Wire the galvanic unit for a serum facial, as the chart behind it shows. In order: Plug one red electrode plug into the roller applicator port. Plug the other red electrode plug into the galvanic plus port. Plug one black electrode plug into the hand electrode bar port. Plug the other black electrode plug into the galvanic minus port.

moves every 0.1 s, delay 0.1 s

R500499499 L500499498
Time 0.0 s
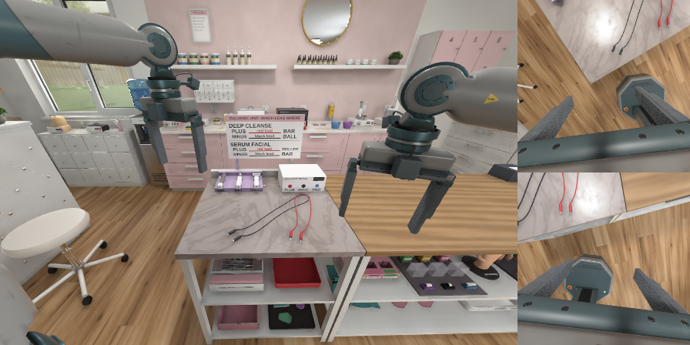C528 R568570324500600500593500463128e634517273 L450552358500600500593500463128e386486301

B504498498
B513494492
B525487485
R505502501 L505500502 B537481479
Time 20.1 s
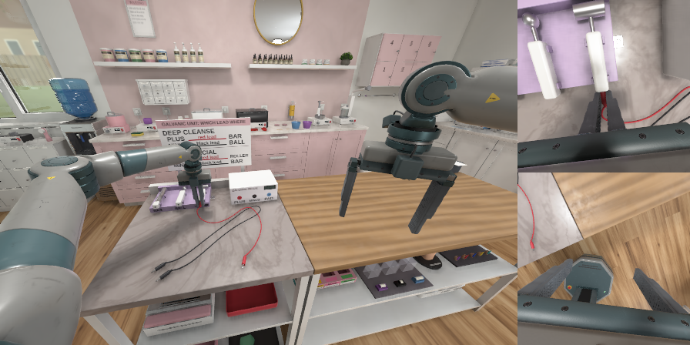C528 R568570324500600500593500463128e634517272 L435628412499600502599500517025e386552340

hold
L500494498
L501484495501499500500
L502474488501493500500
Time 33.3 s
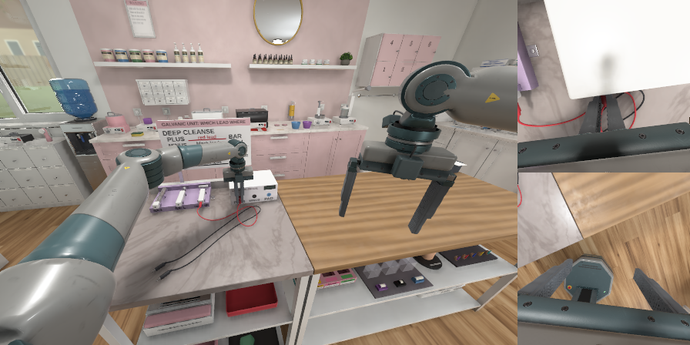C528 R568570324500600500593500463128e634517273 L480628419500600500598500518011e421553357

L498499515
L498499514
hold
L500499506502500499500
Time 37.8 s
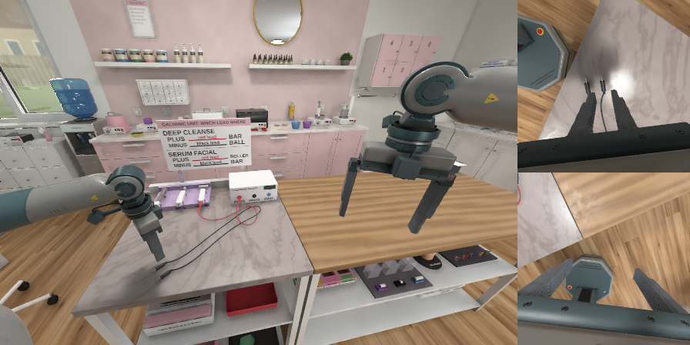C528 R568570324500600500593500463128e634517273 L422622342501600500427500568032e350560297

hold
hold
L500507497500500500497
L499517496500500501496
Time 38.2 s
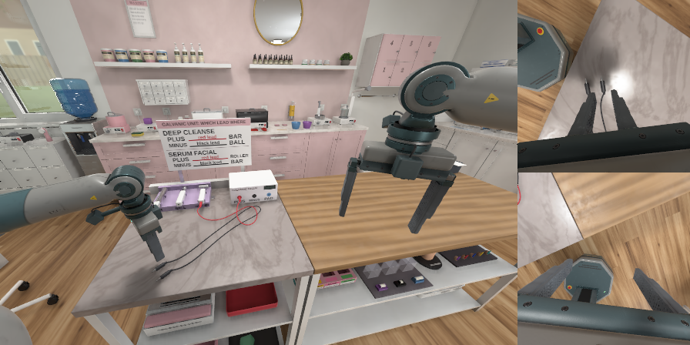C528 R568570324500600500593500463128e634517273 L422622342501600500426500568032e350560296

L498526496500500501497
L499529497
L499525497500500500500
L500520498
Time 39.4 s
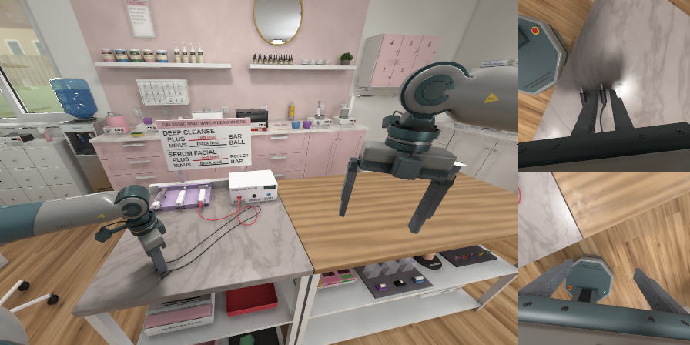C528 R568570324500600500593500463128e634517273 L421636341500600500427500568025e350561296

L501499499500500500497
hold
L500499499500500500497
hold
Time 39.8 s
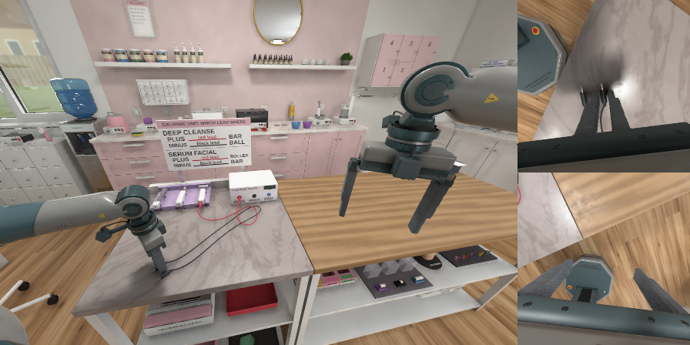C528 R568570324500600500593500463128e634517273 L421636341500600500427500568019e350561296

L500499499500500500497
hold
L501498499500500500497
hold
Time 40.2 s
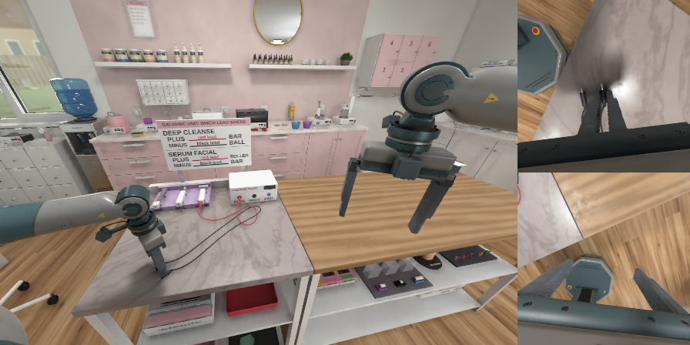C528 R568570324500600500593500463128e634517273 L421636341500600500427500568013e350561296

hold
L500499499
L500501499
L500502499
L501503498
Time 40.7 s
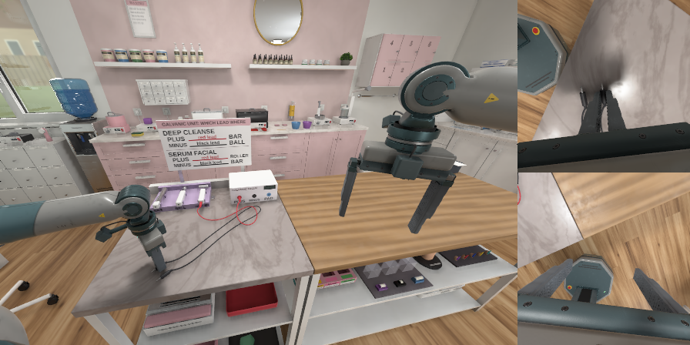C528 R568570324500600500593500463128e634517273 L421637342500600500427500568011e350561296

L500505499
L500506499
L500507499
hold
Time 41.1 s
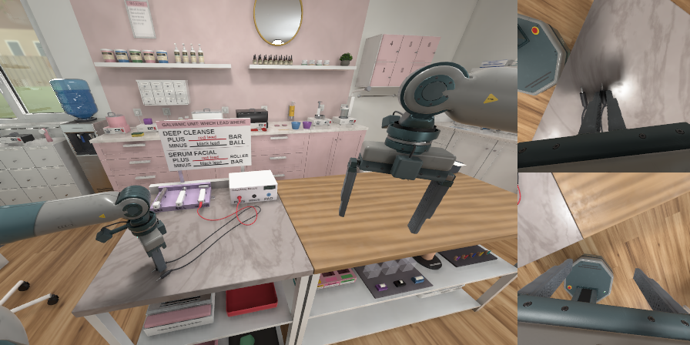C528 R568570325500600500593500463128e634517273 L421637342500600500427500568012e350562296

hold
hold
L500507499500500500494
L500507499500500500494
L500507499500500500494
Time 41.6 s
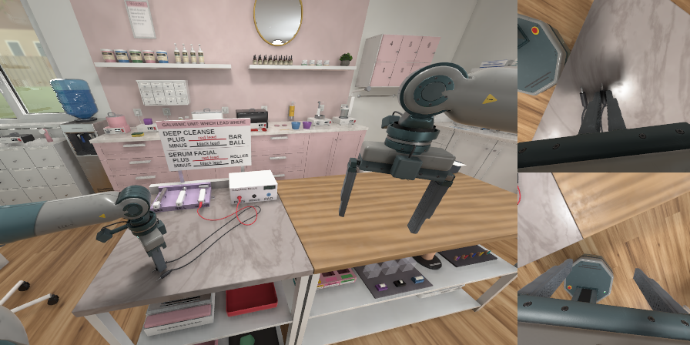C528 R568570325500600500593500463128e634517274 L421637342500600500427500568011e350561297

hold
L500503499
L500500499
L500499499
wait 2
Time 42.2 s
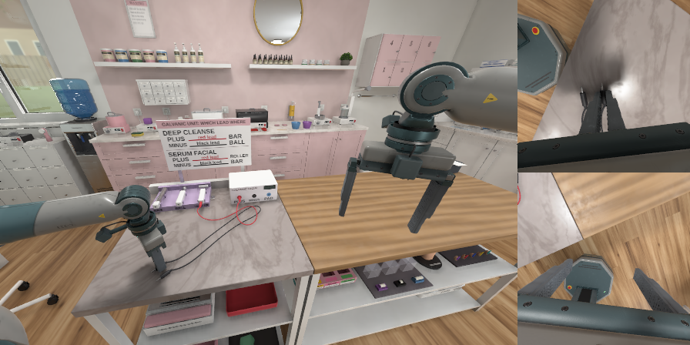C528 R568570325500600500593500463128e634517273 L421637341500600500427500568011e350561296

L500488499500501500500
L500476498500504500500
L501463499500515500500
L500458499500526500500
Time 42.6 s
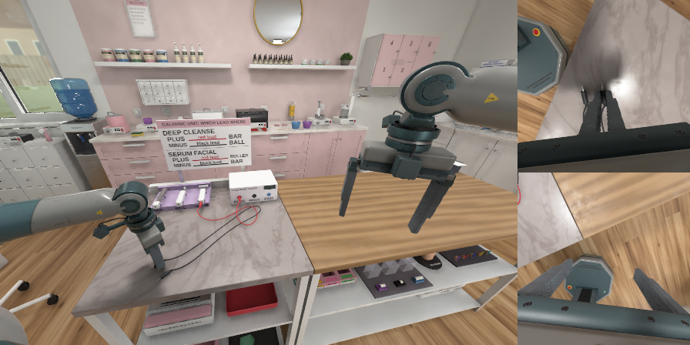C528 R568570324500600500593500463128e634517273 L421632341500600500429500570011e350561295

L498459502500534500500
L495463506500537501500
L491471512500538501500
L486479518500539501500
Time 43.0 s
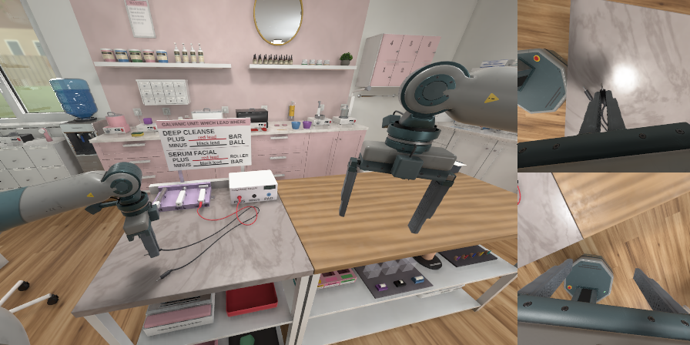C528 R568570324500600500593500463128e634517273 L420619343500600500461500592011e349560295

L481487525500539500500
L477492530500539500500
L475496533501538500500
L474498534501538501500
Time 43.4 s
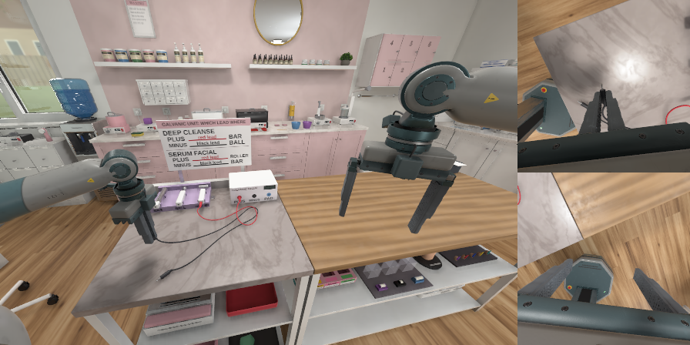C528 R568570324500600500593500463128e634517273 L413615352501600499506500600011e350559296

L474499535501538501500
L474499535501539501500
L474499535501539501500
L473499535501539501500
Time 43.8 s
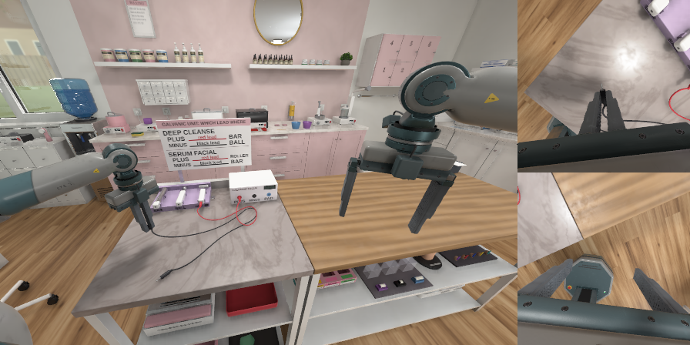C528 R568570324500600500593500463128e635517273 L404615364500600500549500587011e351559298

L473498535501539500500
L473499536501539500500
Re499500501 L474501537501538501500e509493517
L474505538501537501500
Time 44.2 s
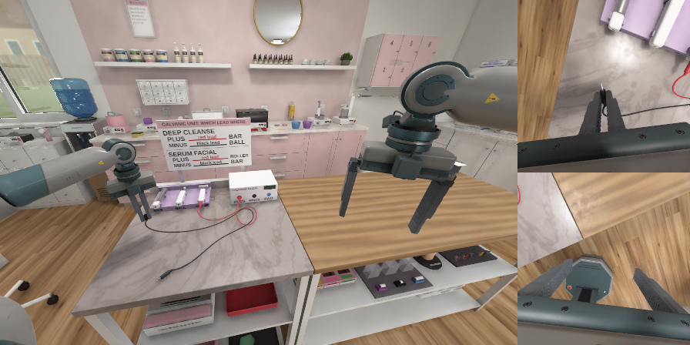C528 R568570324500600500593500463128e635517273 L395615377501600499583499556011e353558302

L475514541501535501500
L476524543501530501500
L484529534502519501500
L491527524
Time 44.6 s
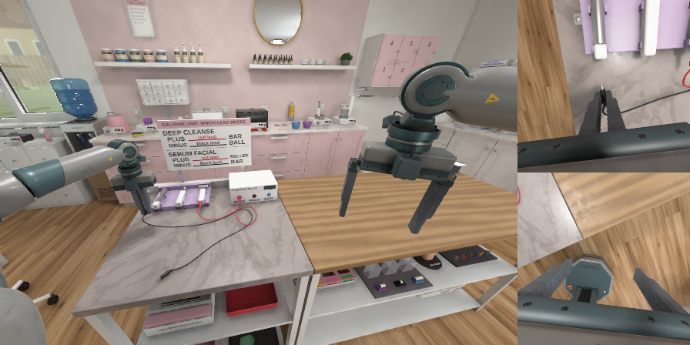C528 R568570324500600500593500463128e635517272 L387620390501600499598499522011e357556310

L496520513
L499512507
L500506503
L500502501500500500500
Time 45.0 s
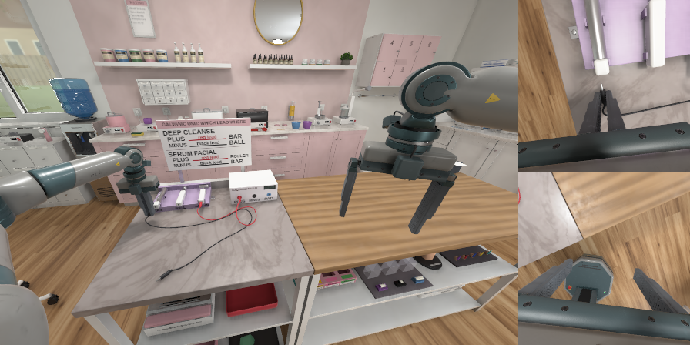C528 R568570324500600500593500463128e635517272 L385627396500600501599500517011e360556313

hold
hold
hold
L502498500
L503498502
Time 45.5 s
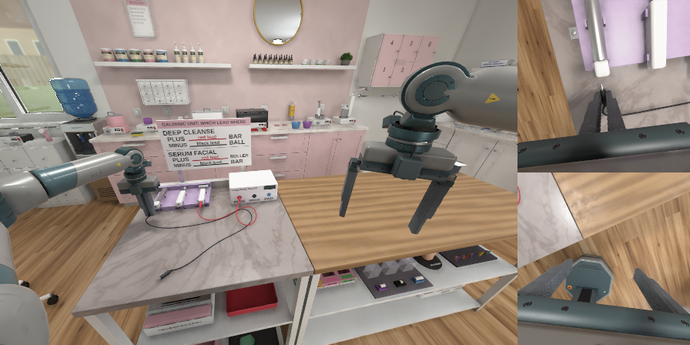C528 R568570324500600500593500463128e635517272 L385628396500600500599500517011e360556314

L504498504
L504499505
L502499505
L500498505
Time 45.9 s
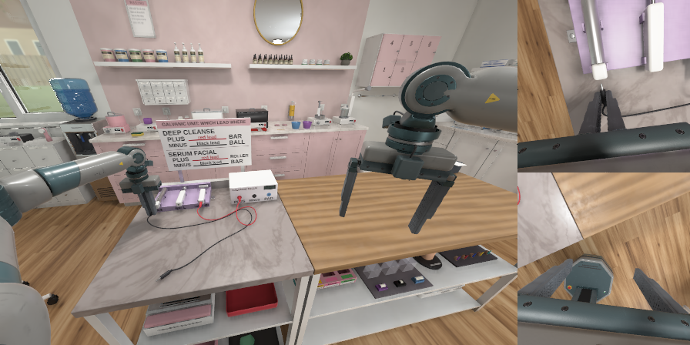C528 R568570324500600500593500463128e635517272 L386628398500600500599500517011e361556315

L499498505
L499498506
L499498507501500501500
L500498507
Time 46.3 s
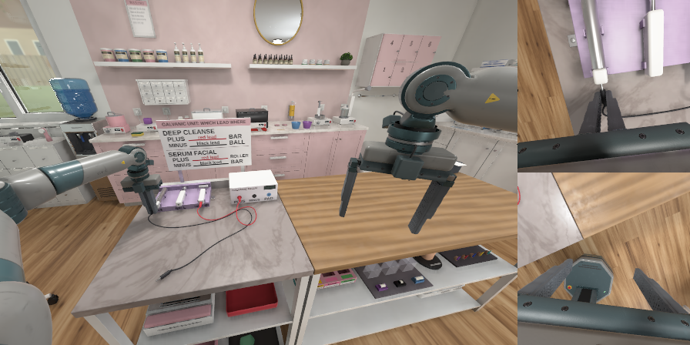C528 R568570324500600500593500463128e635517272 L386628400500600500599500517011e362556317

L499498507502500501500
L499498507
L499498508
L499498508
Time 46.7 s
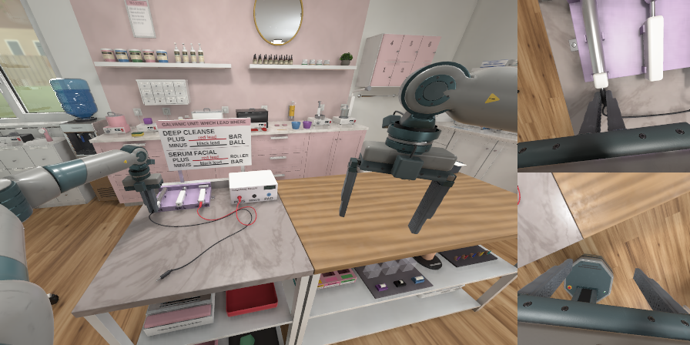C528 R568570324500600500593500463128e635517273 L385628402500600501599500517011e363556319

L499498510
L499498511
L499499511
L498498512e506496506
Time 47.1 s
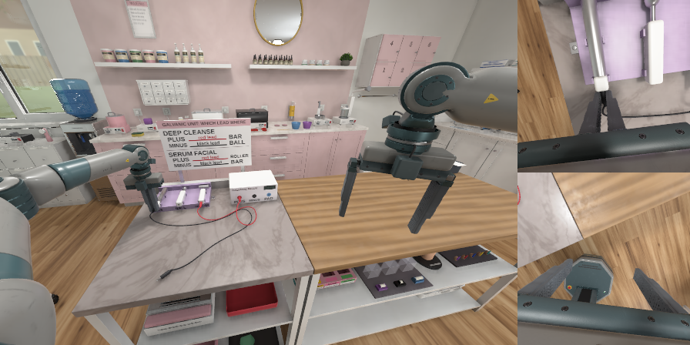C528 R568570324500600500593500463128e634517273 L385628404500600499599500517011e365556321

L500499500502500500500e498500498
hold
L501499499
hold
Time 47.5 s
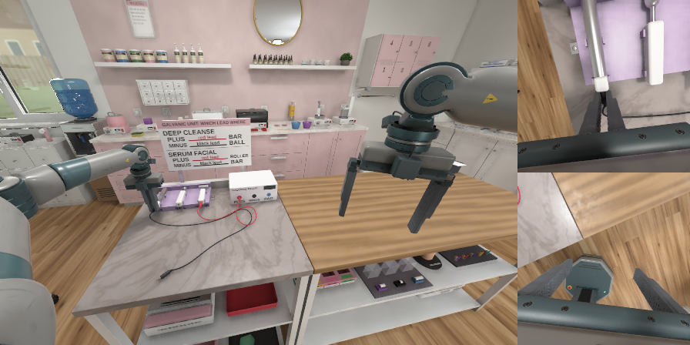C528 R568570325500600500593500463128e634517273 L385628404500600500599500517011e365555321

hold
hold
L501498499502500500500
hold
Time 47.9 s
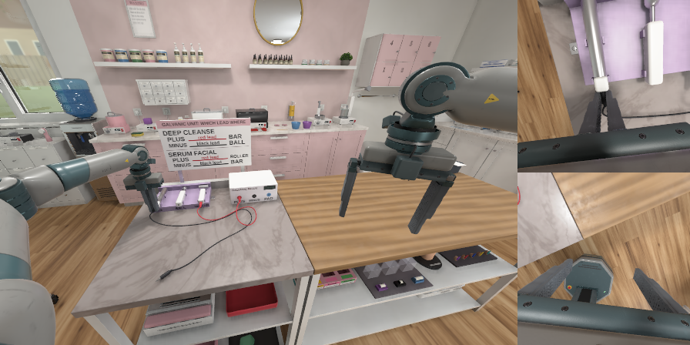C528 R568570324500600500593500463128e635517273 L385628403500600500599500517011e365555321

hold
L501498498
hold
hold
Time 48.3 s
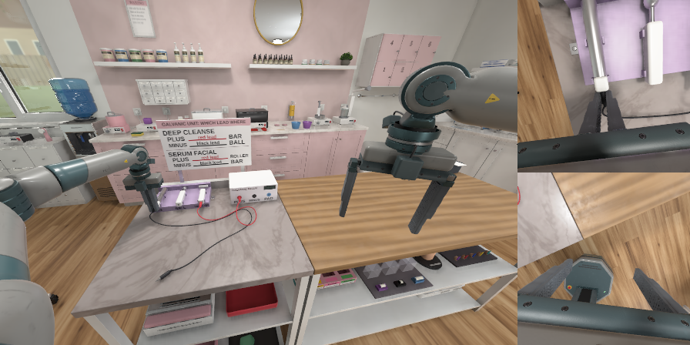C528 R568570324500600500593500463128e635517272 L385628403500600502599500517011e364556319

L501498499501500500500
hold
hold
L500498499500500500521
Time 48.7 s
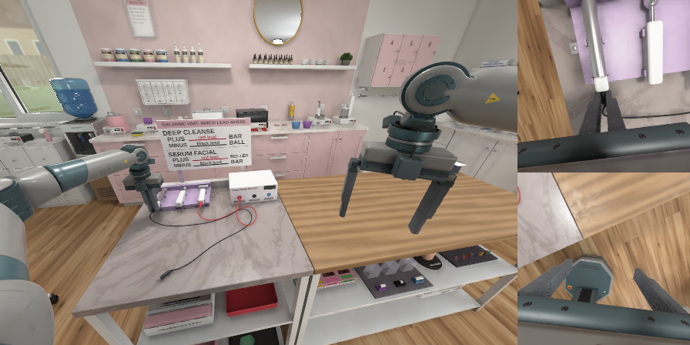C528 R568570324500600500593500463128e635517272 L385628403500600502599500517011e364556319

hold
hold
hold
L501493497
L501483495
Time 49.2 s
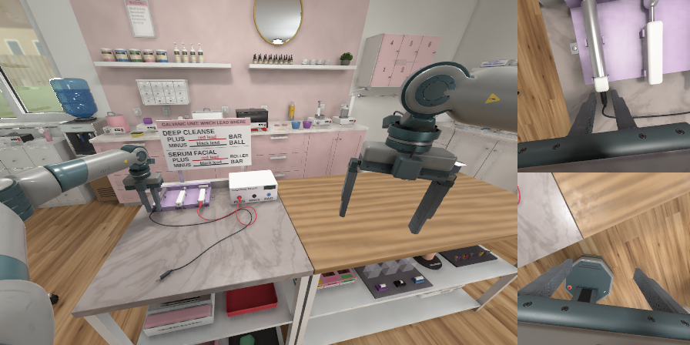C528 R568570324500600500593500463128e635517272 L385628403500600502599500517032e364556319

L503473487501493500500
L505467475500482500500
L509469465500471500500
L514477460500465500500
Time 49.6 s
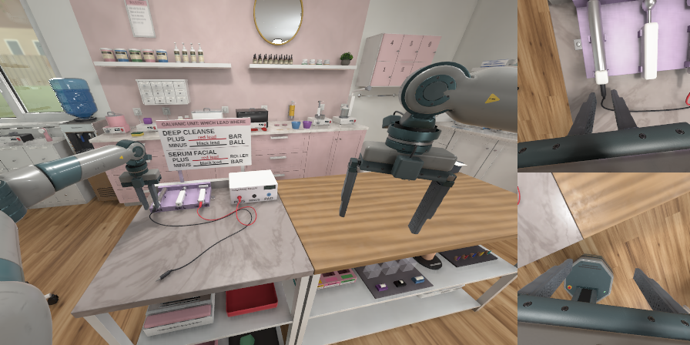C528 R568570324500600500593500463128e635517272 L386621400500600502597500525032e361555316

L519487458499463500500
L523495458499462499500
L526500458499462499500
L528503457499461499500
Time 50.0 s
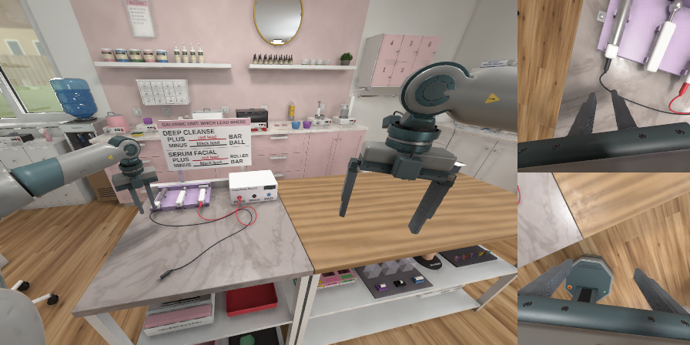C528 R568570324500600500593500463128e635517273 L391615387499600502578500562032e356556308

L529504457499461499500
L530504458499461499500
L530504458499462499500
L530504458499462499500
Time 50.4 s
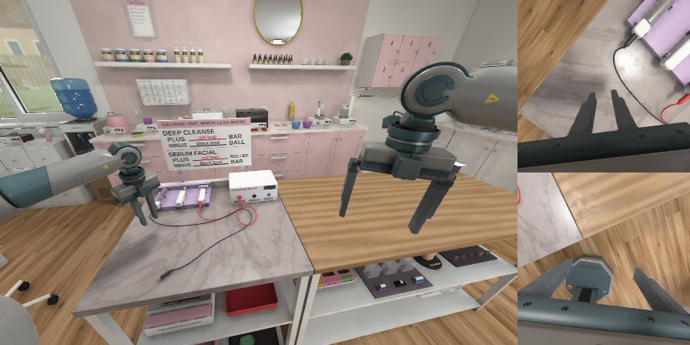C528 R568570324500600500593500463128e635517273 L401617373498600502543499590032e353558302

L530504458499462499500
L530504458499462498500
L530504458500461498500
L529504458500461499500
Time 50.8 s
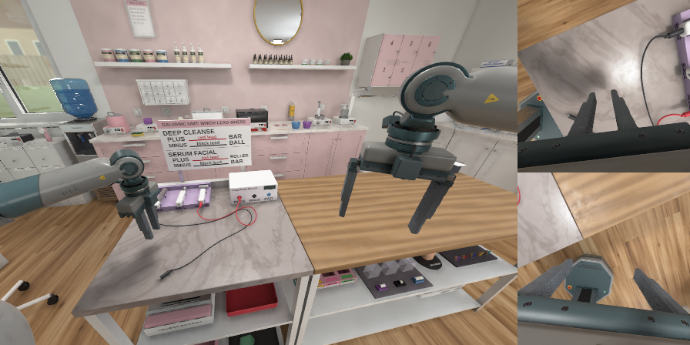C528 R568570324500600500593500463128e635517273 L411618359498600501499499600032e351559299

L529504458499462499500
L529504458499462499500
L528504461500464499500
L524503466500469499500
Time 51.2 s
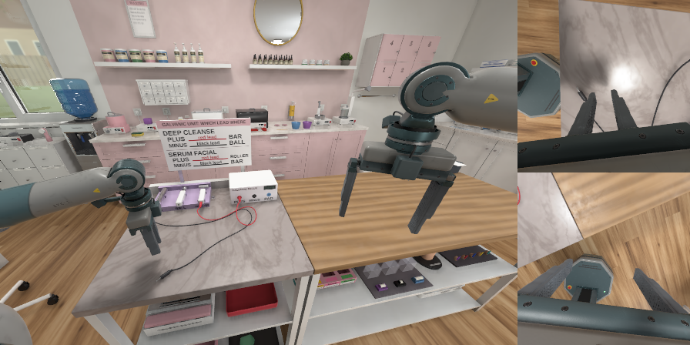C528 R568570324500600500593500463128e634517273 L420620345499600501455499589032e351559298

L519502474500476499500
L513501482499483499500
L508500489499490499500
L504500494
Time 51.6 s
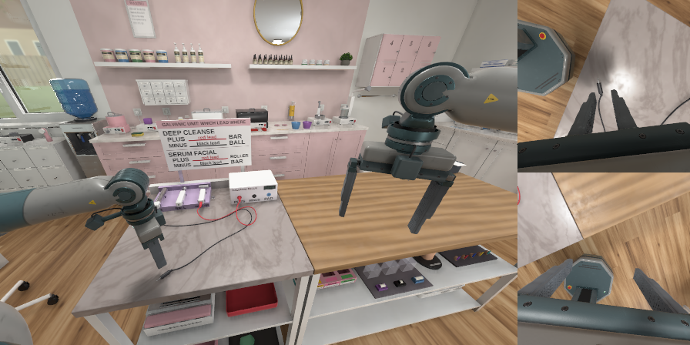C528 R568570324500600500593500463128e634517273 L427621336499600501429499571032e351559299

hold
hold
hold
L500507499
L501517499
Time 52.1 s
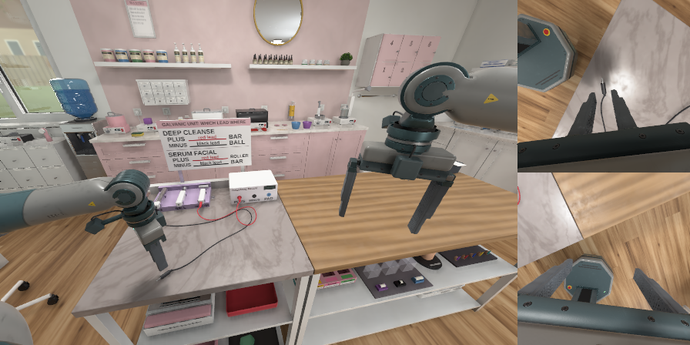C528 R568570324500600500593500463128e634517273 L428622334500600500426500568032e351559299

L501526499
L501531499
L501528499
L501523499
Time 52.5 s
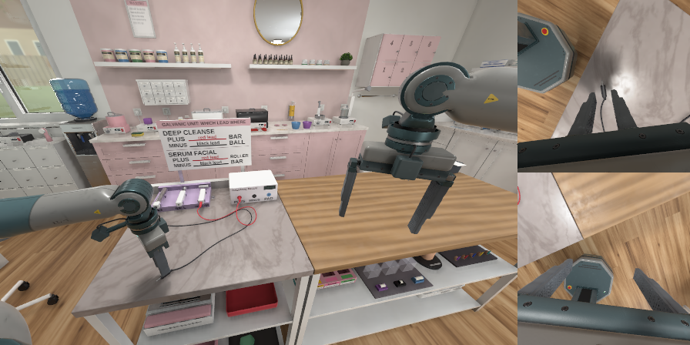C528 R568570324500600500593500463128e634517273 L428629334500600500427500568032e351560299

L500515500
L500510499
hold
L501502499
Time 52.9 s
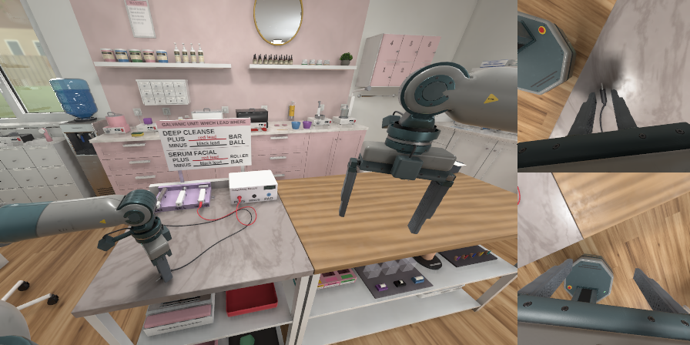C528 R568570324500600500593500463128e634517273 L428636335500600500427500568032e351561300

hold
hold
hold
L500499499501500500468
hold
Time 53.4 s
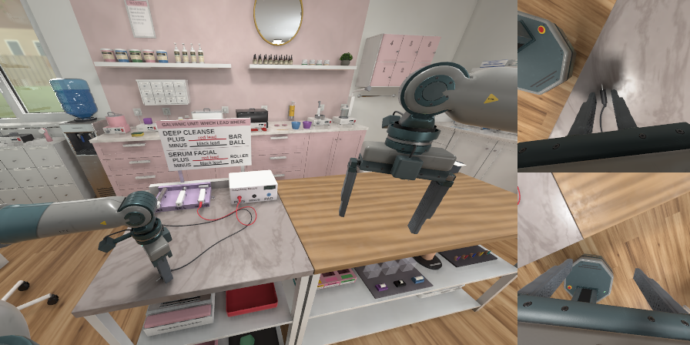C528 R568570324500600500593500463128e634517273 L428637335500600500426500568032e351561300

hold
hold
hold
hold
L501488499500501500500
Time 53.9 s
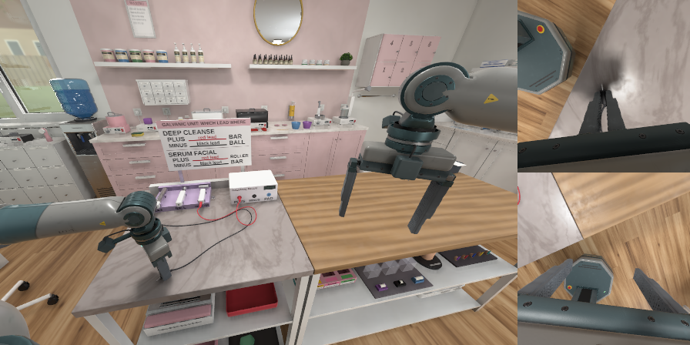C528 R568570324500600500593500463128e634517273 L428637335500600501427500568011e351561299

L501476499500504500500
L504462503500514500500
L509456508500525500500
L520464519499533500500
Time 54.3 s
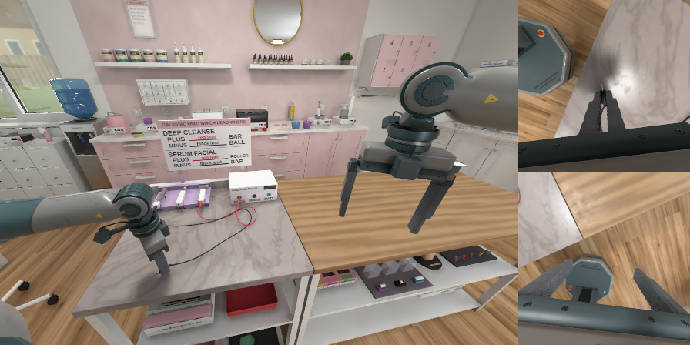C528 R568570324500600500593500463128e634517273 L429628335500600501433500574011e351560299

L531477531499536501500
L539489541499537501500e536489557
L544495546500537500500e540488557
L546497547501538499500
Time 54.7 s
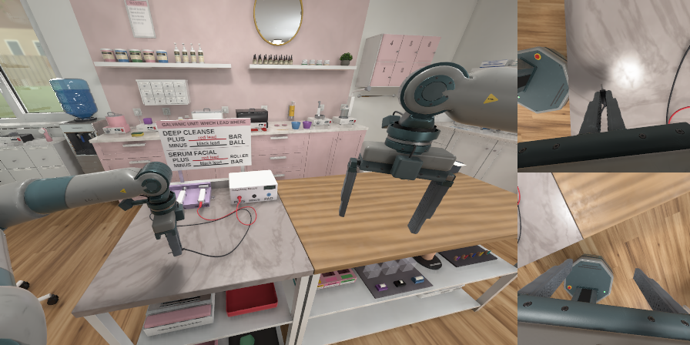C528 R568570324500600500593500463128e634517273 L439621346500600499470501595011e359557313

L546498547501538499500
L546499548501538499500
L547500549501537500500
L547500549502537500500
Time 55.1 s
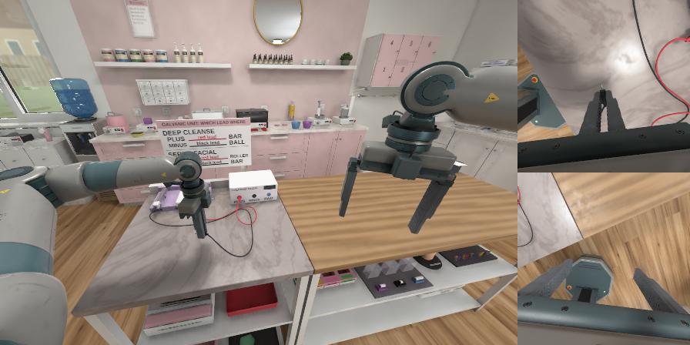C528 R568570324500600500593500463128e634517273 L455620363500600498514502599011e374554330

L547499548502537499500e551496538
L546499548501538499500e552497535
L546499548501538499500e553497532
L546499549501538500500
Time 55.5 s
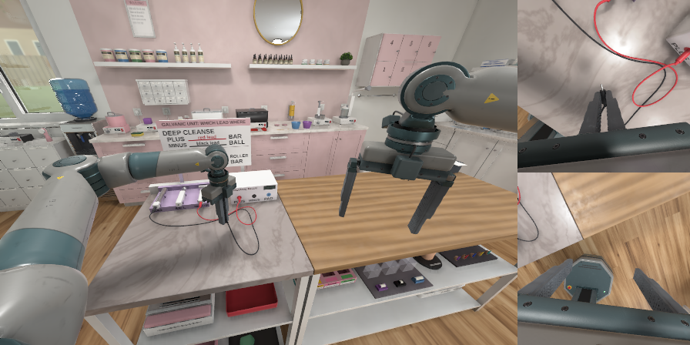C528 R568570324500600500593500463128e634517272 L470621379500600498556501583011e391553344

L546499549502537500500
L546499549502537500500
L545500549502537499500
L541506551501535499500
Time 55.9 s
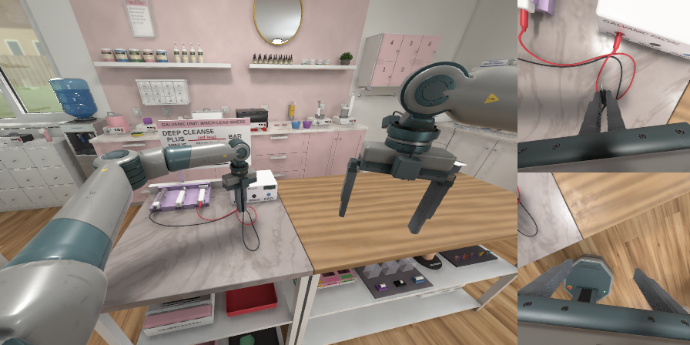C528 R568570324500600500593500463128e634517272 L486621396500600499586501551011e410553353

L536512552501531499500
L523517545502522500500
L511518534502512500500
L502514522
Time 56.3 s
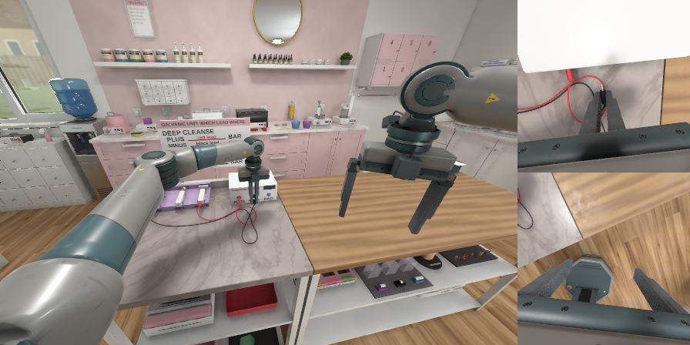C528 R568570324500600500593500463128e634517272 L497625413500600498598500519011e430556359

L498510513
L498505506
hold
hold
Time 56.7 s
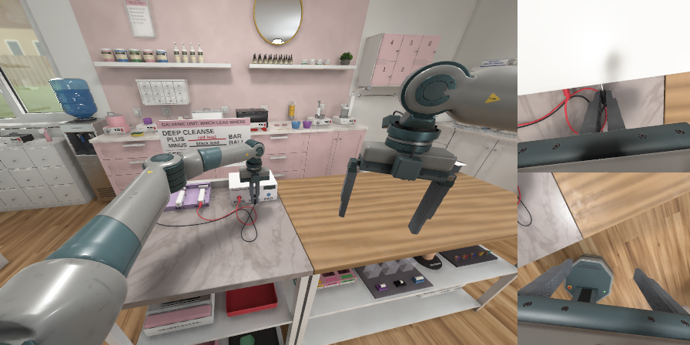C528 R568570324500600500593500463128e634517272 L498629418500600499599500517011e435558360

hold
hold
hold
L499499499
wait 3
L501497502500501500500
L502496505
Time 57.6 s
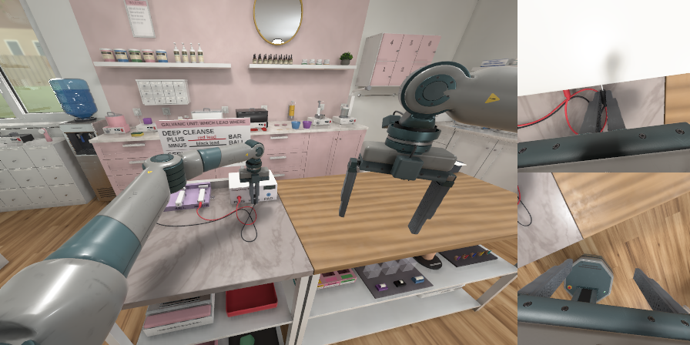C528 R568570324500600500593500463128e634517272 L497629418500600499599500517011e435558360

L502496508
L501498508
L499499508501500500500
L498499508
